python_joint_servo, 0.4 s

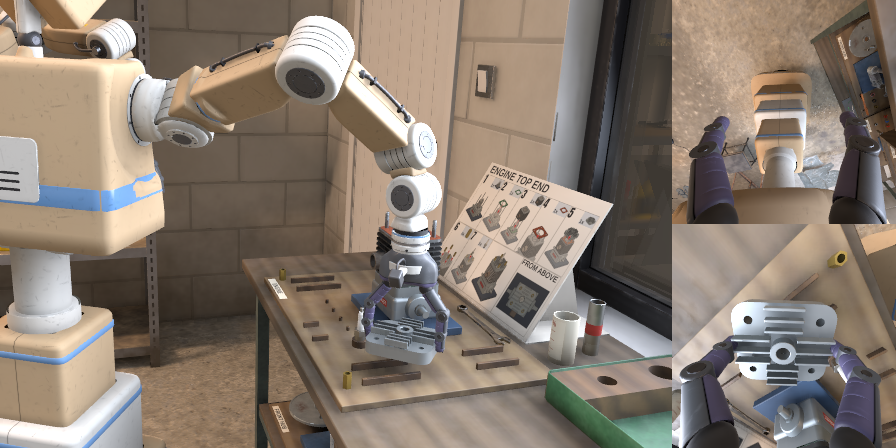R joints 53 130 -101 99 -45 17 -14, -22 -669 73, 0 0 -100, 20 98 0, 101, tips 0 -60 147, 0 58 147. L joints 117 -14 -91 91 -82 25 -73, 282 -30 212, 0 0 -100, 0 -100 0, 126, tips 0 75 146, 0 -74 147. Torso joints 493. Base. Camera -1009 -732 529, 95 18 -27, 19 -98 4
right.servo_j([0.922, 2.266, -1.769, 1.728, -0.780, 0.293, -0.251])
right.gripper.move(0.101)
right.move_thumb(0.000, -0.060, 0.147)
right.move_index(0.000, 0.058, 0.147)
left.servo_j([2.044, -0.247, -1.585, 1.586, -1.430, 0.434, -1.280])
left.gripper.move(0.126)
left.move_thumb(0.000, 0.075, 0.146)
left.move_index(0.000, -0.074, 0.147)
torso.move(0.493)
base.move(0.000, 0.000, 0.000)

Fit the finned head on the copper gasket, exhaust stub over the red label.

right.servo_j([0.836, 2.348, -1.551, 1.775, -0.920, 0.378, -0.068])
right.gripper.move(0.086)
right.move_thumb(0.000, -0.024, 0.145)
right.move_index(0.000, 0.004, 0.138)
left.servo_j([2.043, -0.245, -1.585, 1.587, -1.429, 0.433, -1.280])
